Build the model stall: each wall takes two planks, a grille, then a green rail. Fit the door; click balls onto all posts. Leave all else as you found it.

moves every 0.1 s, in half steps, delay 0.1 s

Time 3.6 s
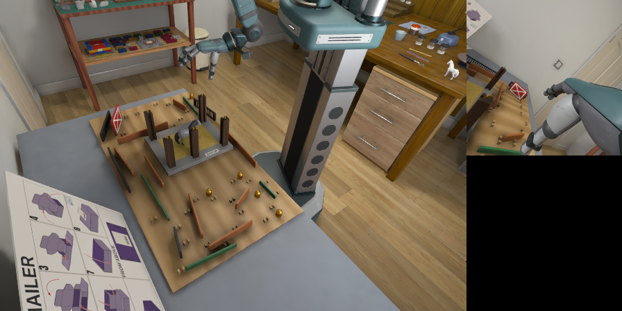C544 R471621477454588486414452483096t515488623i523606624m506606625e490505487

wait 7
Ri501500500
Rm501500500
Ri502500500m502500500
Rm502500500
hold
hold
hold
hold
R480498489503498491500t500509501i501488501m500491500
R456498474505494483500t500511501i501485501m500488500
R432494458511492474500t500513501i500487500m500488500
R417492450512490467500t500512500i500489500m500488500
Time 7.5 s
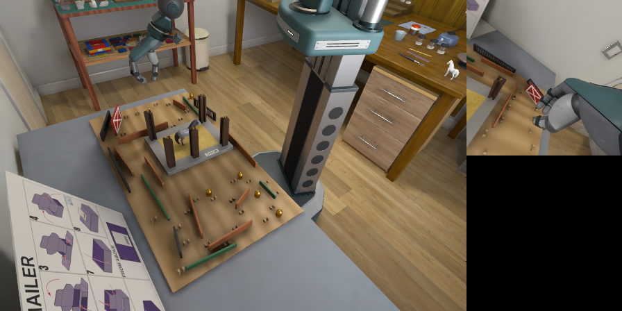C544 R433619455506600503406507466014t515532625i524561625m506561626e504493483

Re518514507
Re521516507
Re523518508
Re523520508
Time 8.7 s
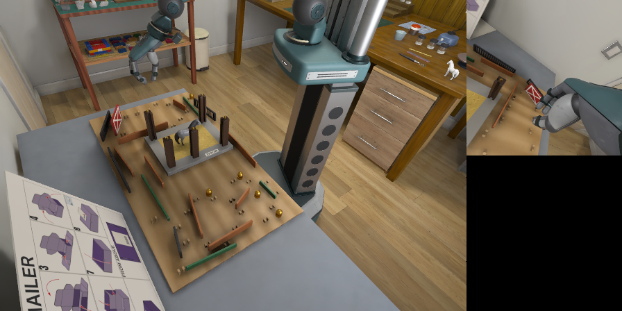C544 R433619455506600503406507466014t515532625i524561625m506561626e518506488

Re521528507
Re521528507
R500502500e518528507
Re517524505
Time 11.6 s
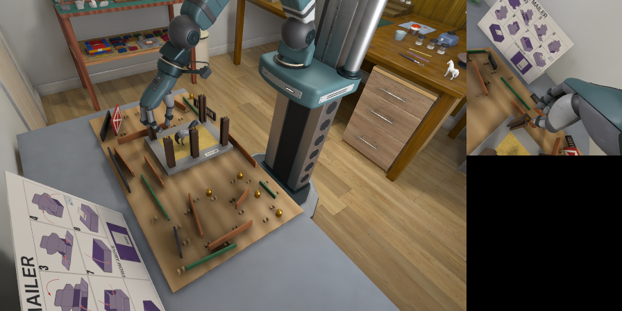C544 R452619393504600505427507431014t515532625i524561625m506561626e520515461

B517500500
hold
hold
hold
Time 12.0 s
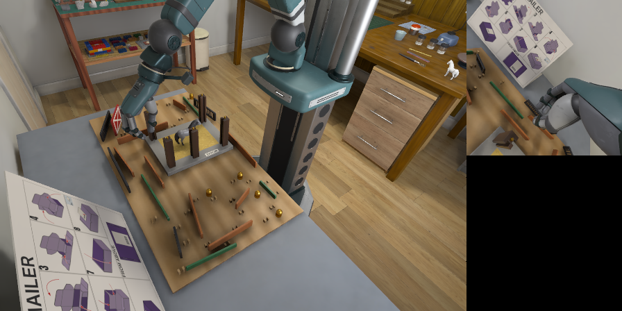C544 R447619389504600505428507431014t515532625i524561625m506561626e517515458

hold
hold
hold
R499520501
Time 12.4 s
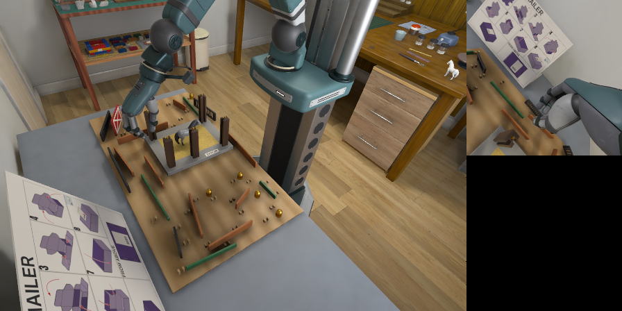C544 R447619389504600505427507431014t515532625i524561625m506561626e517515458

R497544500500502500500
R497568500499502499500
R496582501499504499500
R496588501499504499500
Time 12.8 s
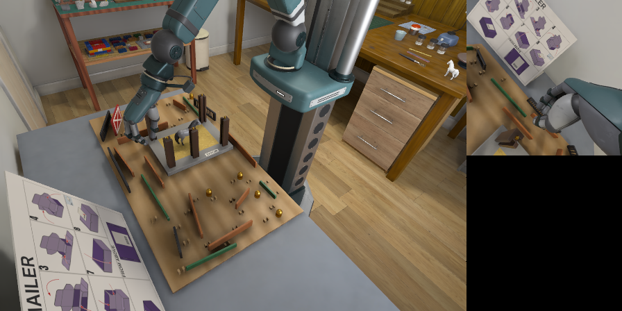C544 R447630389505600505427507432014t515532625i524561625m506561626e512519454

R496586501
R497568503499502501500
R499548501
R499524501500502500500
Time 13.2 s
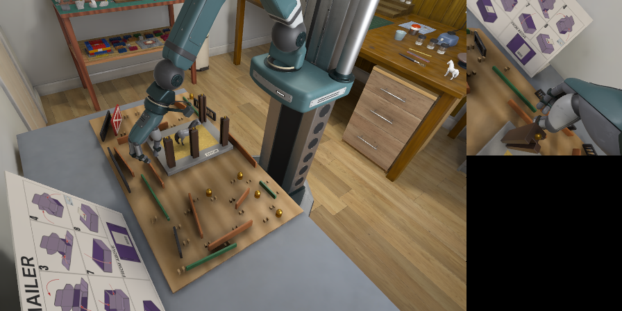C544 R446646390506600504425507434014t515532625i524561625m506561626e506526449

R500508500
hold
hold
R500514500
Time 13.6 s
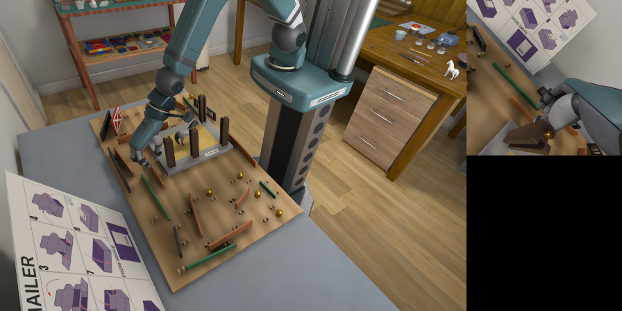C544 R446648390506600504425507434014t515532625i524561625m506561626e505527448

R500530500
R500536500
R500532500499500501500
R500528500
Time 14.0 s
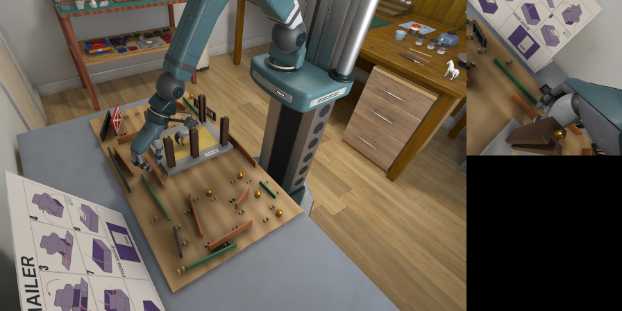C544 R446653390506600504425507434014t515532625i524561625m506561626e502530446

R500524500
R500514500
hold
hold
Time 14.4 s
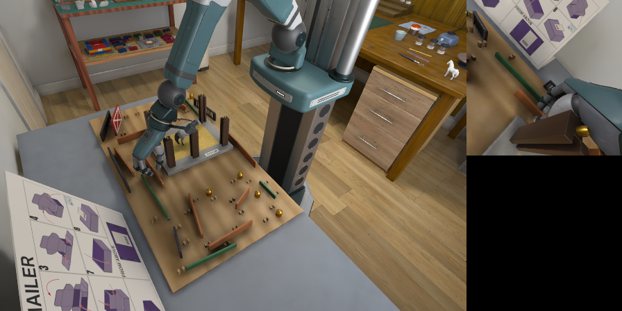C544 R446657390505600504425506434014t515532625i524561625m506561626e501532445

Rt500506500i500495500m500494500
hold
Rt500506500i500495500m500494500
Rt500505500i500494500m500494500
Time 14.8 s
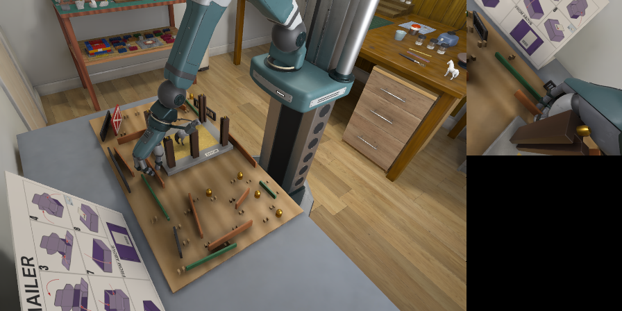C544 R446657390505600503425506434005t515537625i524557626m506556626e501532445

Rt500501500i500494500m500494500
Rt500506498i499498499m500497498
Rt501513495i498497497m500497496
Rt502518493i498496497m500495496
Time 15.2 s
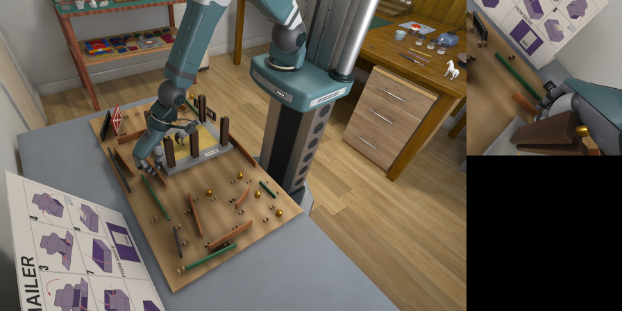C544 R446657390505600503425506434003t515537625i524554626m506554626e501532445

Ri498494497
Rt501514495i499492497m499492496
Rm499492496
hold
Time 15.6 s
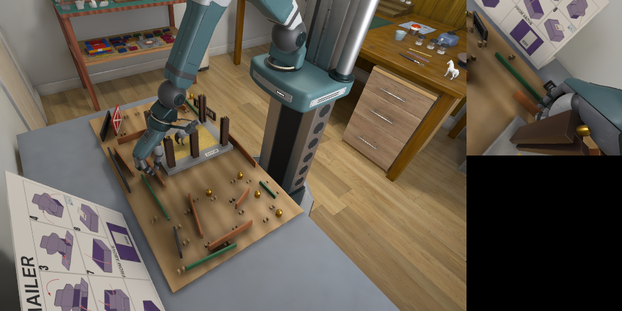C544 R446657390505600503425506434001t516540624i524556625m506555625e501532445

hold
R500474500t502518493i497490496m499490495
R500446503t502519492m499489495
R500424508
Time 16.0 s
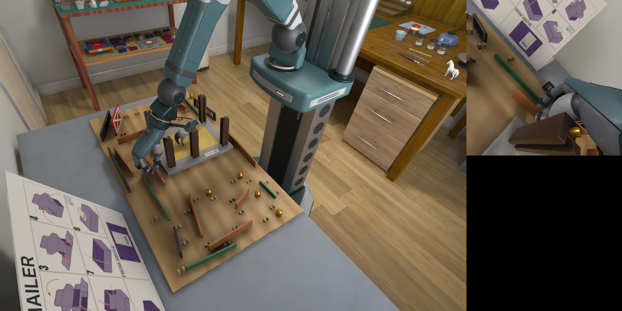C544 R446652390505600503425506434000t516540624i524555625m507555625e503529447

R502414516499502501500t502520492
R502404530497504503500
R506398545497504506500
R506396559496506507500
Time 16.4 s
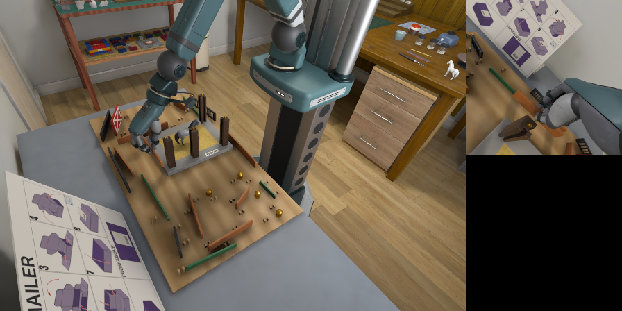C544 R447633395503600502424503436000t516540624i524555625m507554625e513517457

R508402566496506510500
R508424569496506510500
R506454565496508510500
R502498544
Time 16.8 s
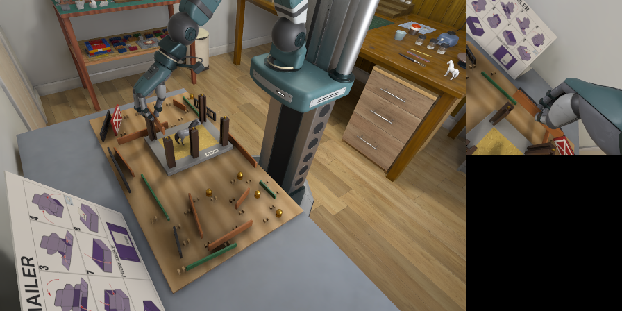C544 R449617409495600498421495440000t516540624i524555625m507554625e525508470

R499530518
R497532503
R499514501
hold
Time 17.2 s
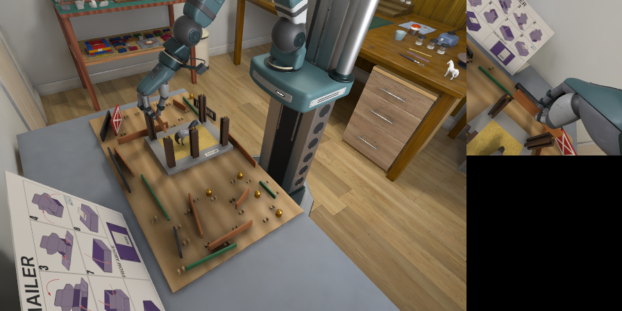C544 R448621411495600498420494440000t516540624i524555625m507554625e524509470

hold
R496512499503496500500
R496520499504494501500
R497520500
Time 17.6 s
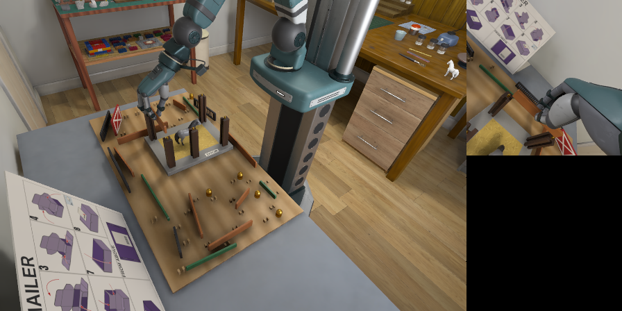C544 R448623411494600499421495439000t516540624i524555625m507554625e523509469

R500514500501498501500
R500510500
R501508499
R504508499
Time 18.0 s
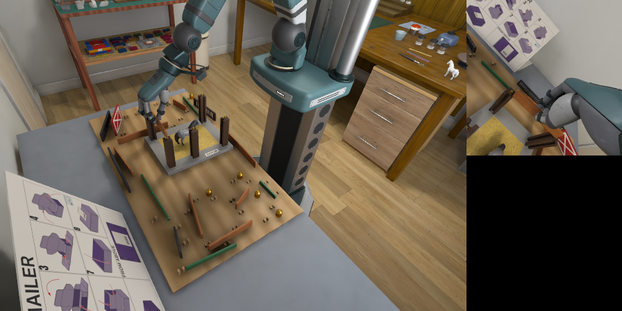C544 R448625411494600500422495438000t516540624i524555625m507554625e521510468

R506506497499500499500
R501504496
R497504494
R497506497
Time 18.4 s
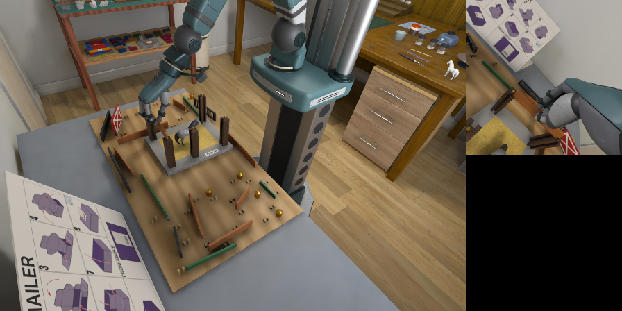C544 R448627411494600500422495438000t515540624i524555625m507554625e520511467

R499506501
R500504503
R501502501500500500500
hold
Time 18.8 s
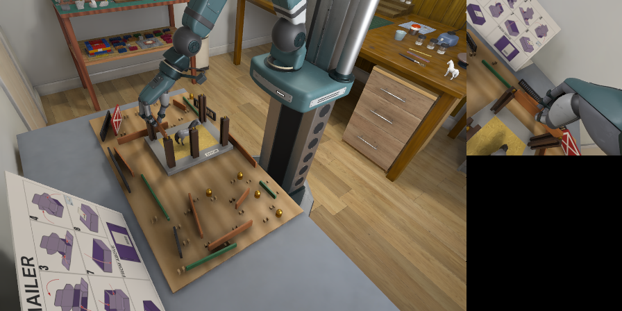C544 R448628411494600500422495438000t516540624i524555625m507554625e519511466

hold
R499512501
R499526501
R499538501t502519492m498489494
R500544500
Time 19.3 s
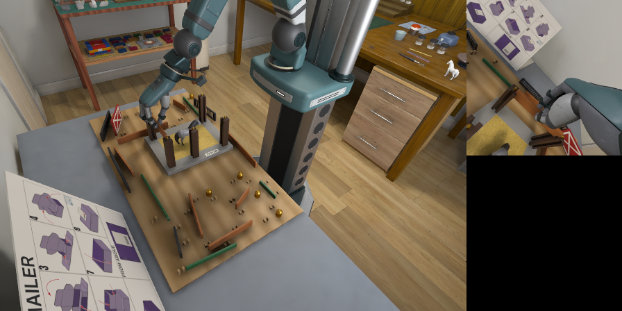C544 R448630411494600500422495438000t516540624i524555625m507554625e518512465

R501554501
R501562501
R500564500
R500558500
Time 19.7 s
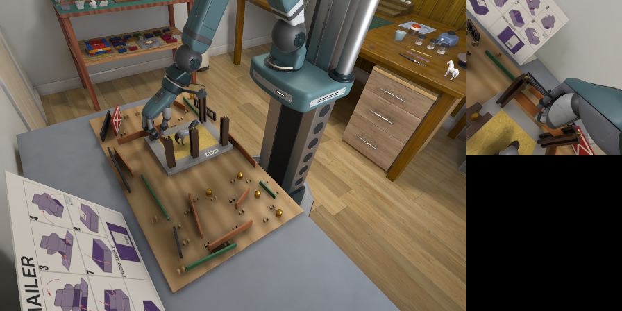C544 R448641411494600500422495438000t515540624i524555625m505554625e511517461

R500546500
R500532503
R500520503
R500512500t502514495i499493498m500492496
